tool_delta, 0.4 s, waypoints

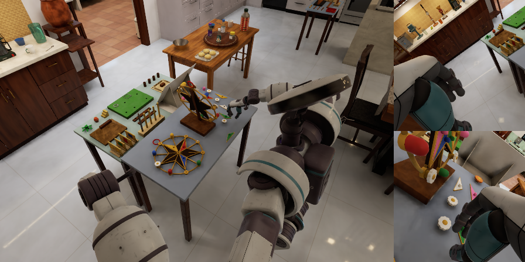R 259 1199 1338, -2 100 2, -80 -3 60, 24, tips 21 36 154, 33 80 155, 9 80 154. L -345 750 409, -3 100 2, 79 4 -62, 50, tips 21 -23 153, 34 -93 155, 9 -93 155. Base. Camera 2085, -1 71 70, 100 2 0

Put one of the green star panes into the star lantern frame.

R469579522498498512501t500500500i500500500m500501501 L500499500500500500501t500500500i500500500m500500500 B500500500
